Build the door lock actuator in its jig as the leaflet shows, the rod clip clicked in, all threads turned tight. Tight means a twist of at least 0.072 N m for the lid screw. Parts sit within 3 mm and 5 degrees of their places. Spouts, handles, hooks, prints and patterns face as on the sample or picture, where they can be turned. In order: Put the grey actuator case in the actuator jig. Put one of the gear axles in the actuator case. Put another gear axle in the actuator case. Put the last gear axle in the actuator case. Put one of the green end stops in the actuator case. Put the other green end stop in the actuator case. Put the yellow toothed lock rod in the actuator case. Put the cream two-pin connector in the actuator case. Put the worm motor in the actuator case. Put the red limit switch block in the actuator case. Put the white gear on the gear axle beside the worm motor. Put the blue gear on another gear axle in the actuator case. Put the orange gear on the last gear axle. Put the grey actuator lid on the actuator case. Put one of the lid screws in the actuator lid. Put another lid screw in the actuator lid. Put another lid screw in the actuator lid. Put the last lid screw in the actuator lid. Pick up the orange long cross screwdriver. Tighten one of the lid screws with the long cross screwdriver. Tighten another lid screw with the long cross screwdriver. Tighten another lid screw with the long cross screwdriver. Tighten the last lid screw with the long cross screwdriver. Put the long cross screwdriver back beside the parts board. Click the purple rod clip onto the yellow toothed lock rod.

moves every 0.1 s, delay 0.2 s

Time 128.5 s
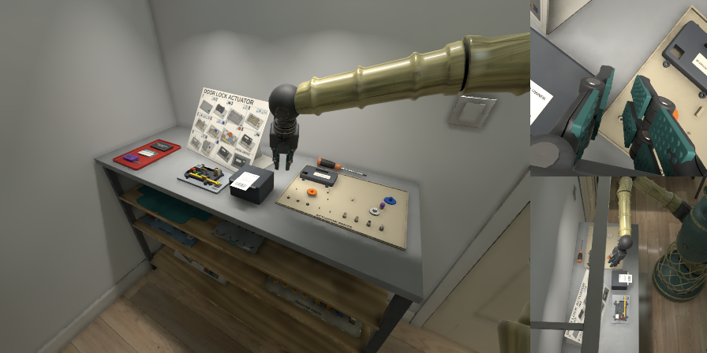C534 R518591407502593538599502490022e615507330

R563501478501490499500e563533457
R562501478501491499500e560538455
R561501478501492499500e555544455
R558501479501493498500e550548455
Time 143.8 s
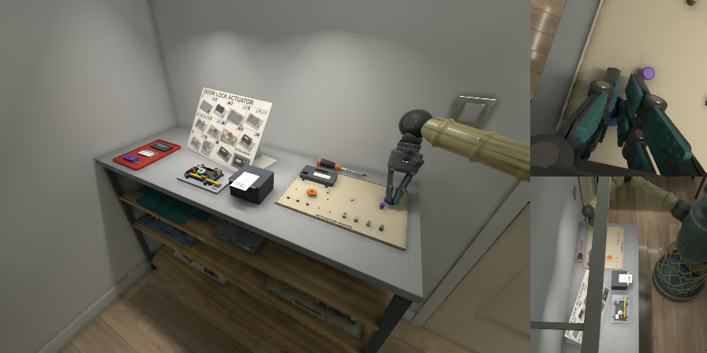C534 R604613389483593466411500545010e668565301

R499495500
R499490500
R499484500
R499477500
R497463500
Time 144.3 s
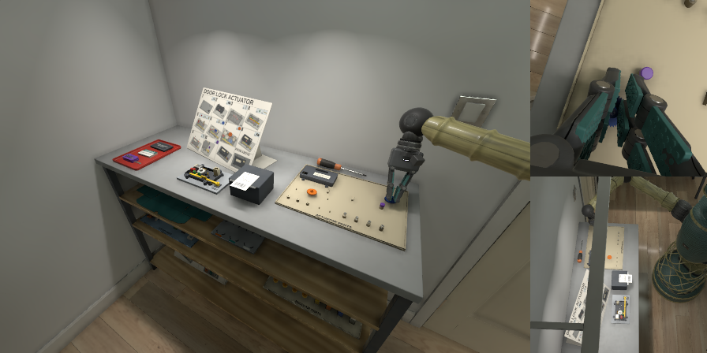C534 R604611390483593466411500545010e667565302

R490451501e494488507
R472453505e487485518
R453465509
R439480512
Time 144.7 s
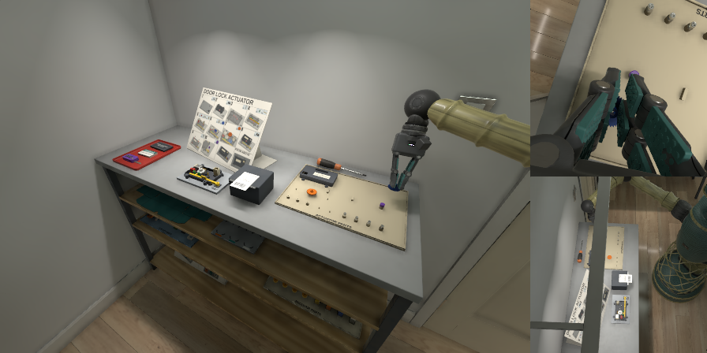C534 R602596390483593467411500545010e666561303

R433492513
R433499513
R434501514e469489534
R434501514
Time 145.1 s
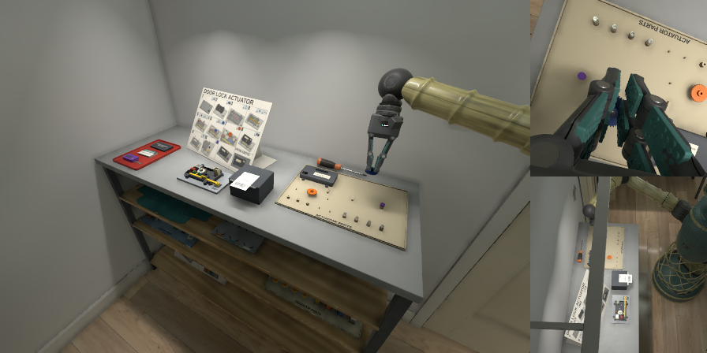C534 R579586395484593466410501545010e656552316

R433501513501500501500
R432500513
R432500513e458491533
R433501514e456494532
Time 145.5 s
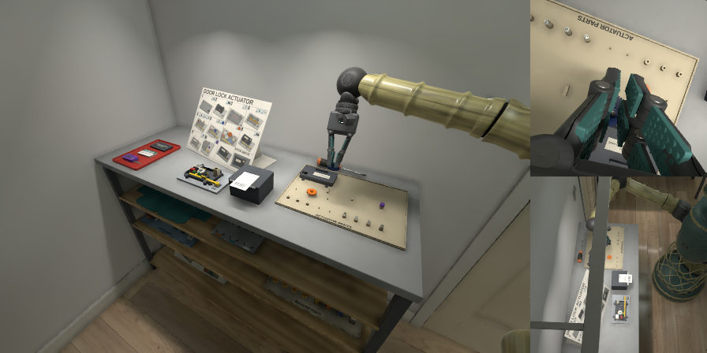C534 R551586401484593466410501544010e640545331

R434502514e453493530
R433500513e451493528
R432500513e449494526
R433500514e446496525
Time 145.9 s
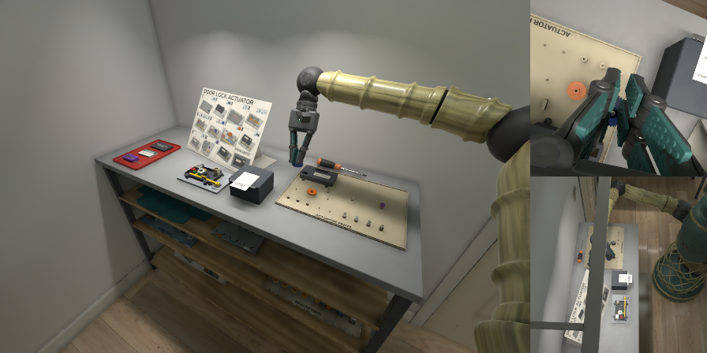C534 R522586407484593466410501544010e620541346

R433501514
R433501514
R434501513501501501500e441500518
R434501513e439503516
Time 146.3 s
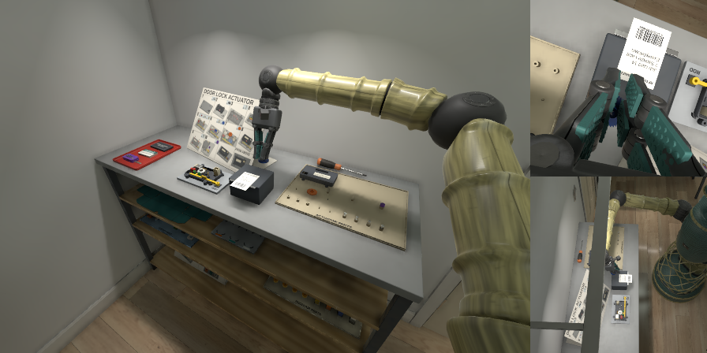C534 R493586413484592466410501544010e596539357

R434502514e436504513
R433504514e433506510
R436509513e434510507
R454524509
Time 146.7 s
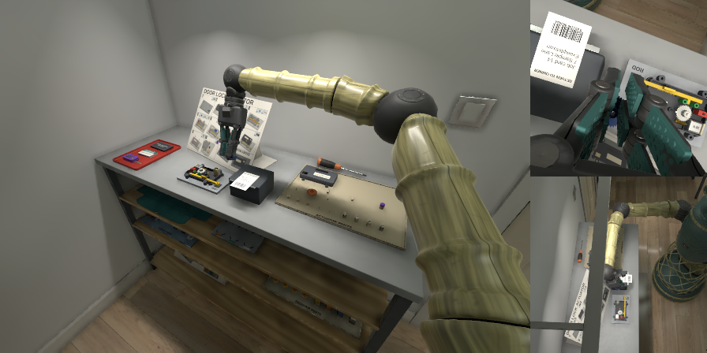C534 R465586419483592466411500545010e569539364

R473536506
R490535504
R498525502
R500514500
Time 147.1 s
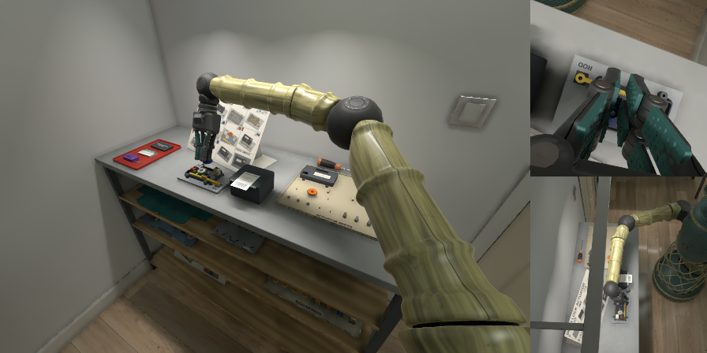C534 R444595423483592466411500545010e548544367

R500506500
R500502500
hold
hold
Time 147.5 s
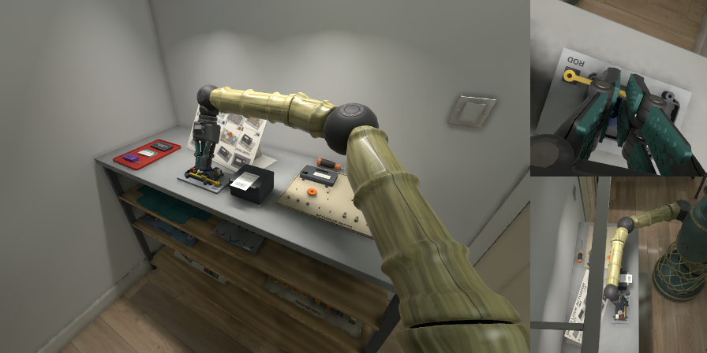C534 R444602423482593466411499545010e548547367

hold
R501502500
R501504499
R501505499
R500504500
